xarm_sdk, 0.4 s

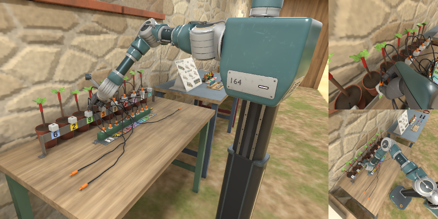R 207 -749 156, 44 -45 -78, -71 -71 0, 0, tips 13 38 124, 16 58 126, 6 45 63, -10 43 56, -22 41 51. Base. Camera 654 213 558, -68 -63 -37, -70 72 6
arm.set_servo_cartesian([206.9, -749.5, 155.9, 179.7, -39.2, -44.9])
arm.set_gripper_position(0)
arm.move_thumb(12.5, 37.5, 123.7)
arm.move_index(16.4, 58.0, 126.2)
arm.move_middle(6.4, 45.0, 62.6)
arm.move_ring(-10.1, 43.2, 56.0)
arm.move_little(-21.6, 41.4, 51.2)
base.move(0.0, 0.0, 0.0)

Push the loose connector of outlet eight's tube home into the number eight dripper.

arm.set_servo_cartesian([206.9, -747.4, 147.3, 180.0, -39.0, -44.9])
arm.move_thumb(20.5, 71.6, 106.8)
arm.move_index(23.4, 22.1, 106.2)
arm.move_middle(6.3, 44.8, 63.2)
arm.move_ring(-10.2, 43.5, 55.8)
arm.move_little(-21.2, 41.4, 51.2)
